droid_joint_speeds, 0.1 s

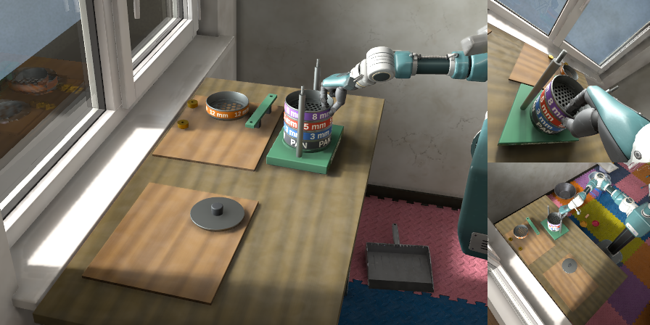R joints 87 88 -87 111 55 -56 51, 528 -431 154, 15 -6 -99, 94 -29 17, 0, tips 15 40 124, 24 51 126, 7 53 125, -10 43 56, -22 42 50. Torso joints 651. Base. Camera 66 1204 1052, 34 -77 -54, -91 -41 0

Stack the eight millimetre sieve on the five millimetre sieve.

[-0.01, 0.02, 0.00, 0.01, -0.02, 0.05, 0.03, 1.00, -0.008, -0.064, 0.021, 0.009, 0.037, 0.011, 0.009, 0.036, 0.015, 0.000, 0.000, 0.000, 0.000, 0.000, 0.000, 0.000, 0.000, 0.000, 0.00]
